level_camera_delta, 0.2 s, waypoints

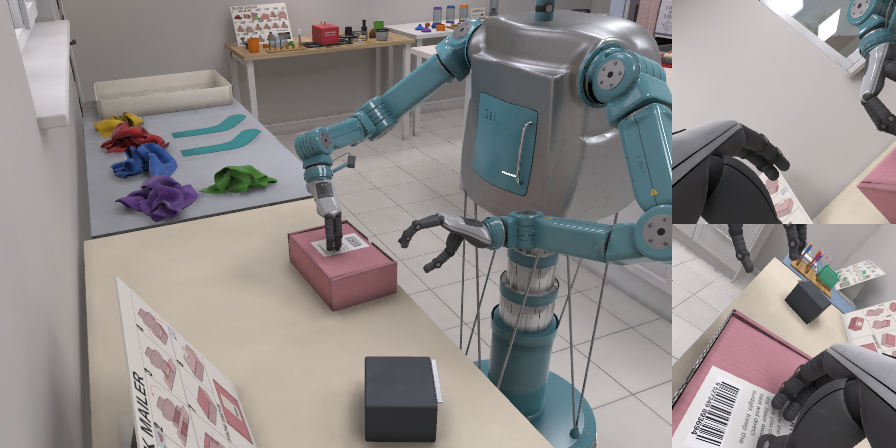R -27 627 1197, 3 100 0, 15 0 -99, 26, tips 15 26 124, 21 68 126, 4 66 125. L 143 578 1038, -78 60 -15, 59 80 11, 67, tips 15 -6 124, 21 -88 125, 4 -88 125. Base. Camera 718, -1 44 90, 100 3 0

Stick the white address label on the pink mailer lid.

R519504510500500504501t500500500i500500500m500502501 L500500500500500500501t500500500i500500500m500500500 B500500500
